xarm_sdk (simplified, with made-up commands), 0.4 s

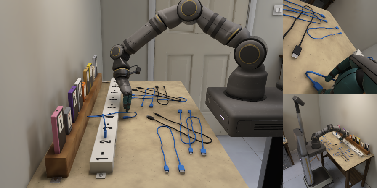R 499 -36 861, 4 1 -100, -19 98 0, 9, tips 13 24 104, 13 55 105, 5 37 63. Base. Camera 484 907 1243, -4 -94 -33, -100 4 1
arm.set_servo_cartesian([498.7, -36.0, 860.7, 179.9, 2.5, -168.8])
arm.set_gripper_position(99)
arm.move_thumb(12.7, 23.9, 104.2)
arm.move_index(13.1, 55.0, 105.1)
arm.move_middle(5.3, 36.8, 62.5)
base.move(0.0, 0.0, 0.0)

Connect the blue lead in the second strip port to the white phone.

arm.set_servo_cartesian([497.3, -29.6, 842.1, 180.0, 2.6, -168.8])
arm.set_gripper_position(105)
arm.move_thumb(12.8, 23.5, 104.3)
arm.move_index(13.1, 55.3, 105.1)
arm.move_middle(5.3, 36.7, 62.8)
base.move(0.0, -0.2, 0.0)
